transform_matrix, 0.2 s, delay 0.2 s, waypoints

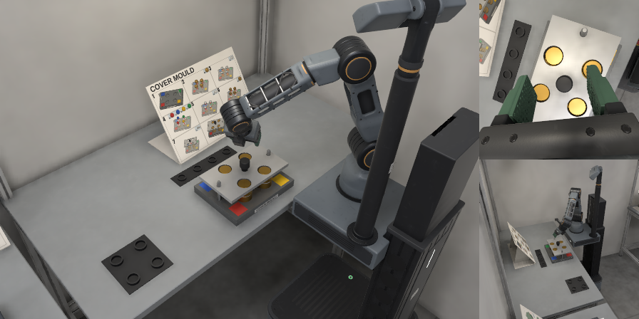R 359 230 1100, 27 -51 -82, -89 -47 -1, 64. Base. Camera -421 1027 1967, 54 -53 -65, -70 -72 1
matrix: 0.377 -0.885 0.273 0.359 -0.724 -0.465 -0.509 0.230 0.578 -0.006 -0.816 1.100; gripper: 0.064
base: 0.000 0.000 0.000

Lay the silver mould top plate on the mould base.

matrix: 0.383 -0.882 0.275 0.359 -0.716 -0.472 -0.515 0.230 0.584 0.000 -0.812 1.120; gripper: 0.094
base: 0.000 0.000 -0.001
